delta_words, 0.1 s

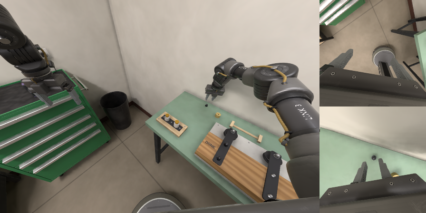R 378 519 618, 5 97 24, 97 1 -23, 34. L -415 310 342, 0 100 0, 100 0 7, 110. Base. Camera 1454, 0 70 71, 100 0 0

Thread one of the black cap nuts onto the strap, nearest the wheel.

R right 1 down 20 away 1 tipaway 0 L right 1 up 1 near 1 B500500500
